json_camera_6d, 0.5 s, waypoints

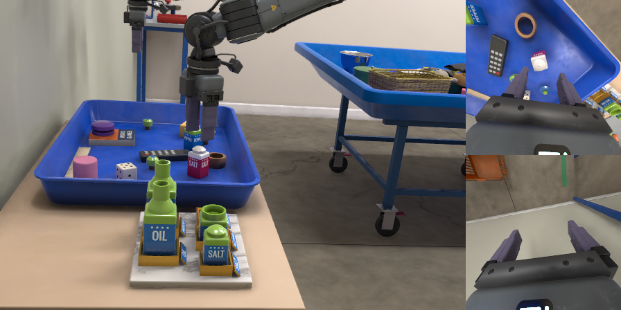R -327 -372 1802, -8 94 33, 10 34 -94, 94. L -70 -54 1115, -7 94 33, 51 32 -80, 59. Base. Camera 441, 8 -94 -33
{"right": {"position": [-0.327, -0.372, 1.802], "rotation": [0.993, 0.039, 0.116, 0.096, 0.339, -0.936], "gripper": 0.094}, "left": {"position": [-0.070, -0.054, 1.115], "rotation": [0.855, -0.107, 0.507, 0.513, 0.316, -0.799], "gripper": 0.059}, "base": [0.000, 0.000, 0.000]}

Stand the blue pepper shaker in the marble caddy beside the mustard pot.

{"right": {"position": [-0.327, -0.372, 1.802], "rotation": [0.993, 0.039, 0.116, 0.096, 0.338, -0.936], "gripper": 0.094}, "left": {"position": [-0.087, -0.096, 1.232], "rotation": [0.753, -0.168, 0.636, 0.654, 0.298, -0.695], "gripper": 0.059}, "base": [0.000, 0.000, 0.000]}
